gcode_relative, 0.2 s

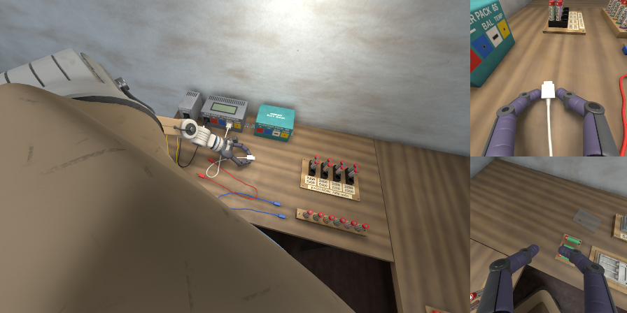R 424 -378 1018, 52 -37 -77, -58 -82 0, 31, tips 0 -24 146, 0 24 146. L 368 316 833, 58 -57 -58, -70 -71 0, 23, tips 0 20 146, 0 -20 147. Base. Head 49 59. Camera 58 51 1512, 34 39 -86, 75 -66 0

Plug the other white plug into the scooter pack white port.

T1 G91 G1 X0.0 Y0.0 Z0.0 A0.0 B0.0 C0.0 S31.4
T2 G91 G1 X0.0 Y0.0 Z0.0 A0.0 B0.0 C0.0 S4.4
T2 M100 (index) 0.0 1.0 -0.3
